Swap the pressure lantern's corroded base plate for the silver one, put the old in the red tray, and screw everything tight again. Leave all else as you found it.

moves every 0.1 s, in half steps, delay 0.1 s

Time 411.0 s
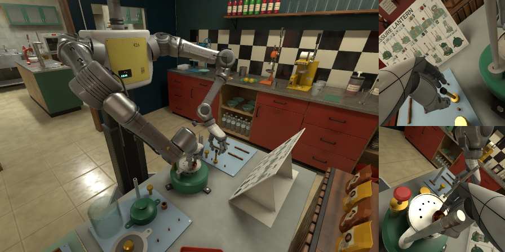C529 R504643417500600500547500588016t515529634i516573635m507549568r489547560e435534372 L538650453500600500426500567033t515474635i525425635m507425635r489456572e552542528

Rt499512497
Rt499510498i502490498 Lt500497500i500502500m500501500
Rt500504499i501496499 Lt501494500i500505500m500505500
Rt500499500i500501500 Lt501494500i500505500
Lt501495500i500505500m500505500
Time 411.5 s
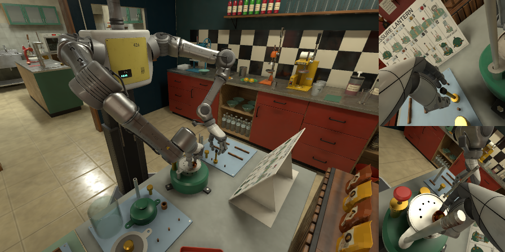C529 R504643417500600500547500588016t515529634i517573635m507549568r489547560e435534372 L538650453500600500426500567028t515471635i526427636m507426635r489456572e552542528

Rt500499500 Lt501495500i500505500m500505500
Ri500501500 Lt501495500i500505500m500505500
Rt500498500i500503500 Lt501495500i500506500m500505500
Rt499493500i500507500m500499503r500499503 Lt501495500i500506500m500505500
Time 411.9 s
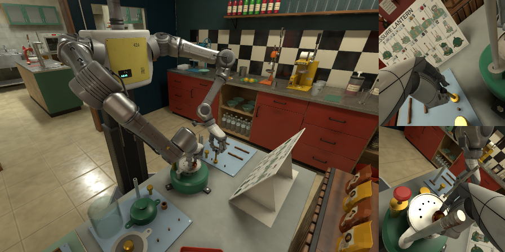C529 R504643417500600500547500588019t515527634i516575635m507549568r489547560e435534372 L538650453500600500426500567015t516464635i526433636m507433635r489456572e552542528

Rm500499507r500499505 Lt501495500i500506500m500505500
Rm500498508r500499506 Lt500500499i500506500m499500500
Rm499499508r500499506 Lt501494498i499502499m499502499r500500499
Rr501499505 Lt501488496i499504498m500505497r500500497
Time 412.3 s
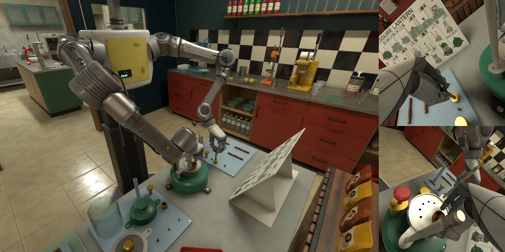C529 R504643417500600500547500588028t514520634i516582635m507547574r489546565e435534372 L538650453500600500426500567009t516463635i526439636m507436636r489456572e552542528

Rm500501503r501498504 Lt502485495m500506497
Rm500501502 Lt501489497i499504498m500505498r500500497
Rr500499502 Lt501490497r500500497
Rm500500501 Lt500491497i499505498r500500497
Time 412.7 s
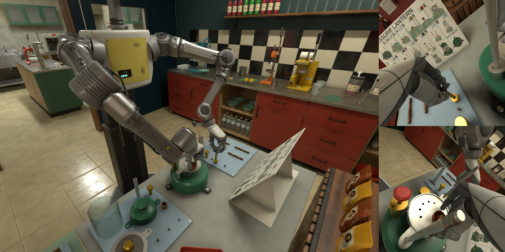C529 R504643417500600500547500588029t514520634i516582635m507547579r490544570e435534372 L538650453500600500426500567007t517460634i526438636m507436635r489456569e552542528

R496494501 Lt500490497m500506497r500500497
R496476501 Lt500490497r500499497
R497454500 Lt500490497r500499497
R498426501 Lt500489497r500499497
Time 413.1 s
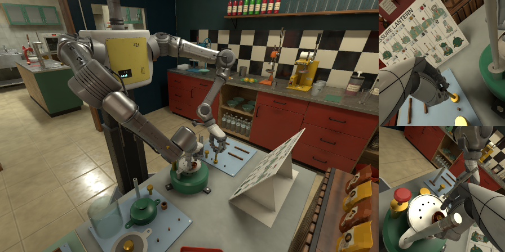C529 R504641417500600500547500588029t514520634i516582635m507547580r489543572e435532372 L538650453500600500426500567007t517460634i526439635m507436635r489456565e552542528

R497400500 Lt500489496r500499497
R496380501 Lt500489496i498505498
R496370501 Lt500489496r500499498
R484376495501510502500 Lt500489496i498506498m500507497r500499499
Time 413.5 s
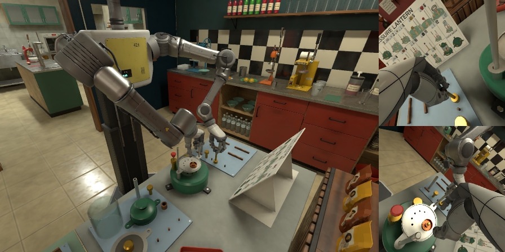C529 R504620417500600499547500588029t514520634i516582635m507547580r489543572e433514370 L538650453500600500426500567007t517460634i526439635m507436635r489455561e552542528

R466396488501524502500 L498494501t500488496i499506498
R436444476503548500500 L497478500t500488496
R409494467503570500500 L496458498t500487496
R394518461500580500500 L492434496500498500500t500487496m499507497e508454501
